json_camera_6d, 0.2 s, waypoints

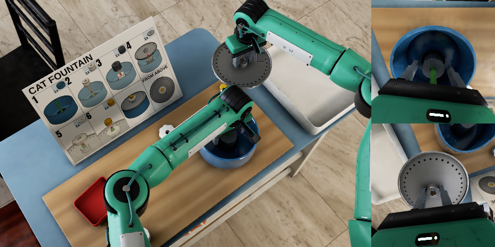R 172 -191 1280, 1 43 90, -90 40 -18, 33. L 129 34 1285, 0 43 90, -90 40 -19, 78. Base. Camera 2045, 0 -43 -90
{"right": {"position": [0.172, -0.191, 1.280], "rotation": [0.437, 0.809, -0.393, -0.899, 0.397, -0.184], "gripper": 0.033}, "left": {"position": [0.129, 0.034, 1.285], "rotation": [0.443, 0.810, -0.385, -0.897, 0.400, -0.190], "gripper": 0.078}, "base": [0.000, 0.000, 0.000]}

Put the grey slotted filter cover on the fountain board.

{"right": {"position": [0.172, -0.190, 1.280], "rotation": [0.445, 0.804, -0.394, -0.896, 0.403, -0.188], "gripper": 0.001}, "left": {"position": [0.128, 0.034, 1.285], "rotation": [0.443, 0.809, -0.387, -0.897, 0.401, -0.187], "gripper": 0.015}, "base": [0.000, 0.000, 0.000]}
